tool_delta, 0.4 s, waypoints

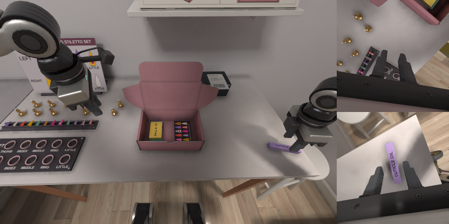R 412 397 203, 23 97 -6, -22 0 -98, 41. L -207 280 252, 0 99 14, 35 13 -93, 24. Base. Head 0 50. Camera 452, 0 77 64, 100 0 0

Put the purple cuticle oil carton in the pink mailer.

R491499537501501500500 L500500500 B500500500 E500500
